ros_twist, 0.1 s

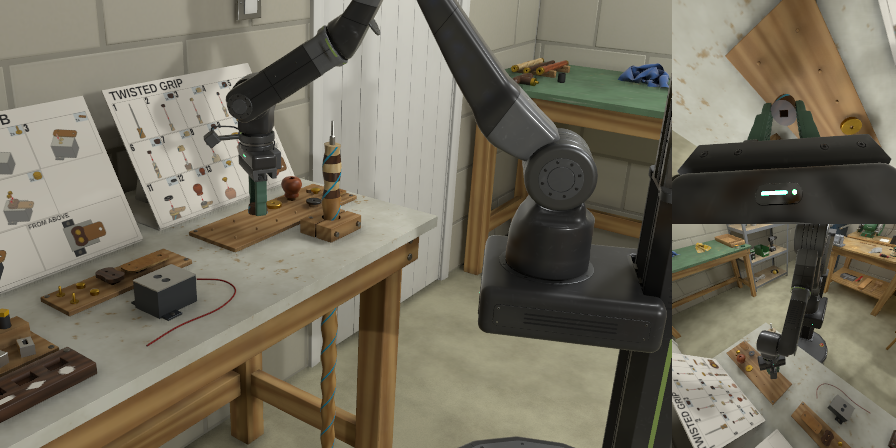R 620 -51 60, 0 0 -100, 55 -83 0, 30. Base. Camera 169 1306 600, 20 -91 -37, -98 -22 2

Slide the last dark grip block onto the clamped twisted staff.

twist: {linear: {x: -0.046, y: -0.017, z: 0.160}, angular: {x: 0.00, y: 0.00, z: -0.69}}
gripper: {position: 0.000}
cmd_vel: {linear: {x: 0.000, y: 0.000}, angular: {z: 0.00}}
